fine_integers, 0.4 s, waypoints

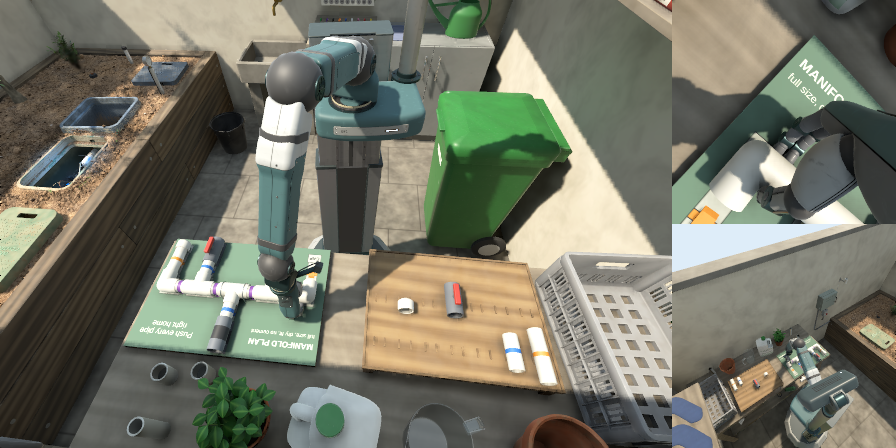R 508 -170 927, -59 8 -80, 79 -11 -60, 35, tips 15 22 124, 24 72 125, 7 72 125. Base. Camera 877 -55 1732, -61 0 -79, 2 100 -2
50827,-16993,92730,-19577,-17092,5706,3499,1532,2223,12403,2413,7216,12509,669,7228,12478,0,0,0

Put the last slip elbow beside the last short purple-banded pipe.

50697,-17629,92743,-19573,-17099,5708,2042,1598,3520,12123,2309,6569,12379,638,6601,12302,0,0,1
